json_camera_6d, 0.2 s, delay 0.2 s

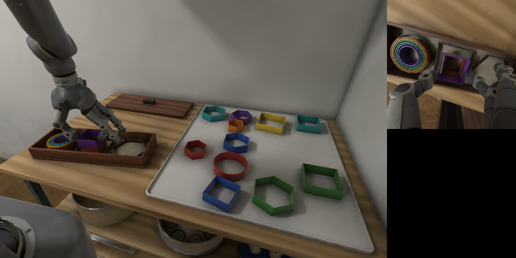R -338 20 693, 2 82 57, 100 -5 3, 62, tips 0 -44 176, 30 103 173, 0 41 178, -30 103 172. Base. Camera 458, -2 -85 -53
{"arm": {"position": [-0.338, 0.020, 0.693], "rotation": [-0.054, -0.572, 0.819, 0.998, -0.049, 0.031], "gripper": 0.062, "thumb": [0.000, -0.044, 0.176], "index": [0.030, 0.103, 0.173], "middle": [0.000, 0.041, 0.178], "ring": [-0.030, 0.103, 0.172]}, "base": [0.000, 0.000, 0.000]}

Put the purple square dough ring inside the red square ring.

{"arm": {"position": [-0.338, 0.039, 0.704], "rotation": [-0.056, -0.570, 0.819, 0.998, -0.052, 0.032], "gripper": 0.047, "thumb": [0.000, -0.040, 0.175], "index": [0.030, 0.102, 0.173], "middle": [0.000, 0.034, 0.177], "ring": [-0.030, 0.103, 0.172]}, "base": [0.000, 0.000, 0.000]}
